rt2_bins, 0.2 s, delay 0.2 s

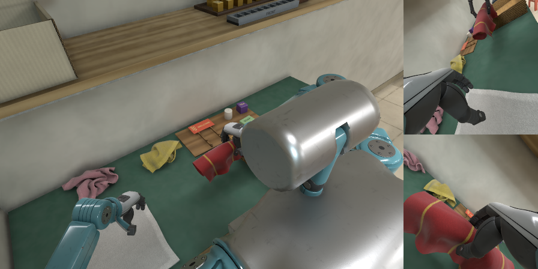R 473 -122 151, 21 0 -98, 98 2 21, 40, tips 15 10 124, 22 65 126, 4 65 125. L 437 277 99, 1 0 -100, -71 71 0, 60, tips 15 -9 125, 21 -84 125, 4 -84 125. Base. Camera -37 298 794, 64 -38 -66, -55 -83 -6

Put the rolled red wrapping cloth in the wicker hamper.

0 134 104 128 129 126 128 187 128 128 128 128 128 128 128 128 128 128 128 128 128 128 128 95 128 128 128 128 128 128 128 128 128 128 128 128
